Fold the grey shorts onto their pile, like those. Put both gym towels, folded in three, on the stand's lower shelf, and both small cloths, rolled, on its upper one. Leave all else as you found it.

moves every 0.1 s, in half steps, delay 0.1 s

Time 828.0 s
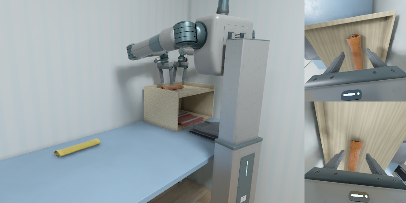C512 R555558711487598488571501430088e645490693 L530557685516598515429500571088e471496604

hold
R500496497
hold
hold
B500501500
B499506500
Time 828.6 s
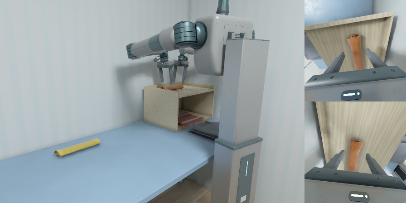C512 R555556711487598488571501430088e646489693 L529556685516598515429501571088e471494604

B497513500
B495520500
B494527500
B493533500
B491539500
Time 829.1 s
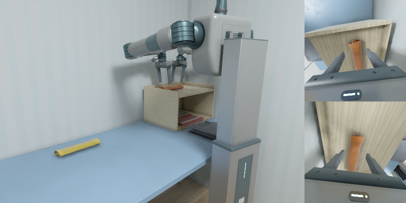C512 R550556706487598488571501430088e639489687 L524556679515598515429501571088e464494598

B490544500
B489549499
B488554499
B487559500
B487562500
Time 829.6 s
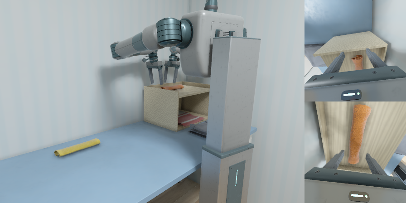C512 R534556690487598488571501429088e622489669 L508556663516598515429501571088e447494581

B486565500
B485568500
B484570500
B484570500
B484570500
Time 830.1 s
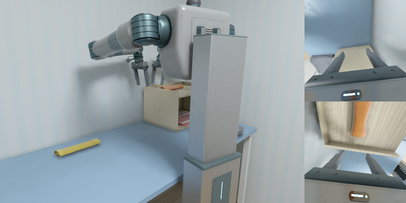C512 R506556662487598488571501429088e596489644 L479556636516598515429501571088e420494555

B484571500
B485570500
B485569500
B485566500
B486564500
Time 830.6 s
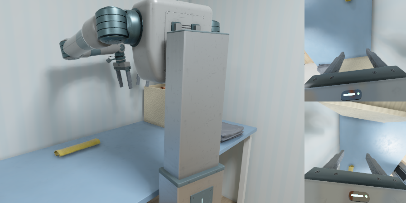C512 R478556634487598488571501429088e568489616 L452556608516598515429501571088e393494528

B487560500
B488556499
B488552499
B489547500
B491541500
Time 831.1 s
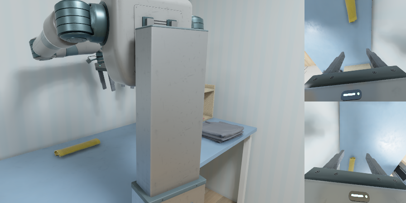C512 R455556612487599488571501429088e545489593 L428556585516598515430501571088e370494505

B493535500
B494530500
B494523500
B496516500
B498510500
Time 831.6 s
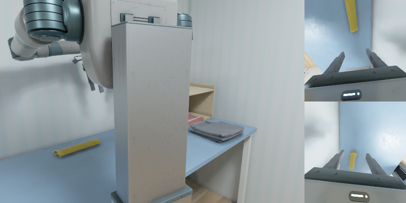C512 R441556598488599488571501429088e531489580 L415556572516598515430501571088e356494492

hold
hold
hold
hold
hold
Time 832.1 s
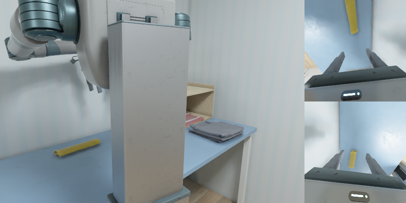C512 R440556597487598488571501429088e530489578 L414556571516598515430501571088e354494490

hold
hold
hold
hold
R482520481 L482520481
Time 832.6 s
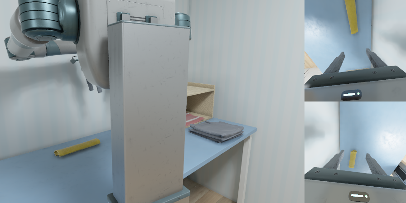C512 R440556597487598488571501429088e530489578 L413556570516598515429501571088e354494490

R464540461 L465540464
R448558446 L449558449
R442560444500500500503 L444562445500500500503
R442564444 L444566445
R447564445500500500500 L447566448
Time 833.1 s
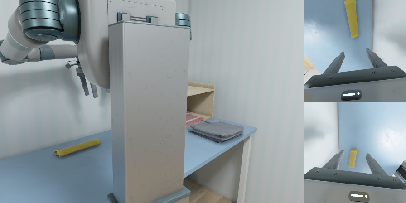C512 R433564590487598488571500429091e524494578 L407564564516598515429500571091e348499483

R448566446 L450566447
R448566446 L450566447
R448568446e442538487 L450568447
R447568448 L450570450e473530448
R449570449 L452572451
